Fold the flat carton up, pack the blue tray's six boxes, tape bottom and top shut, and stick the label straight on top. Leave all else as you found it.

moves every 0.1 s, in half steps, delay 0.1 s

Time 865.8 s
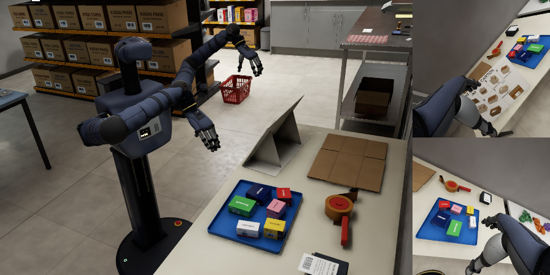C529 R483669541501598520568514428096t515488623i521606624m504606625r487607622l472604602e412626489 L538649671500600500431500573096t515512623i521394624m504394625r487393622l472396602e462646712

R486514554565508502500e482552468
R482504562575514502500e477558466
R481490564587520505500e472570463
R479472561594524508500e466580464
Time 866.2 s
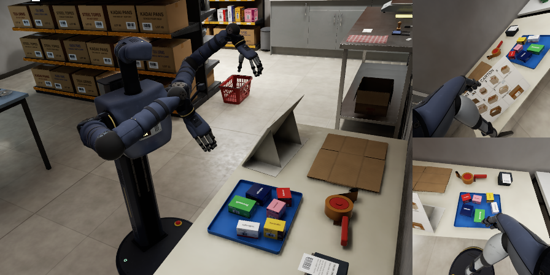C529 R479669556503573568560553440096t515488623i521606624m504606625r487607622l472604602e407638481 L538649671500600500431500573096t515512623i521394624m504394625r487393622l472396602e462646712

R479452552603528514500e455586463
R479432535612532521500e445590467
R483414511618536527500e439592473
R488404479623540534500e430600478
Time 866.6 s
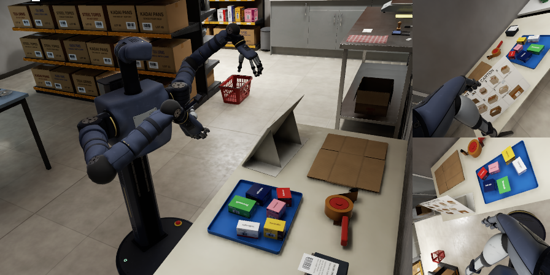C529 R476653565519504598539591489096t515488623i521606624m504606625r487607622l472604602e397657475 L538649671500600500431500573096t515512623i521394624m504394625r487393622l472396602e462646711

R491402446627540539500e426598489
R495410410631540544500e415594495
R498426377633538550500e407586502 L498500501
R497450350634534552500
